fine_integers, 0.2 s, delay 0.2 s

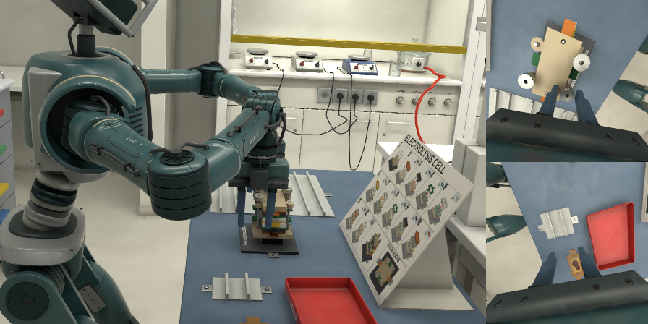R 356 -258 171, 0 0 -100, 99 -13 0, 42. L 426 64 125, 0 0 -100, -100 -1 0, 33. Base. Camera 128 -1343 619, 17 94 -29, 99 -16 5
35574,-25801,17064,-23620,-20650,39,4173,42628,6441,12497,-22278,22138,14,3263,0,0,0

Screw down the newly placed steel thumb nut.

35578,-25798,17068,-23632,-20657,41,4173,42616,6420,12486,-22278,22138,14,0,1,-8,-3
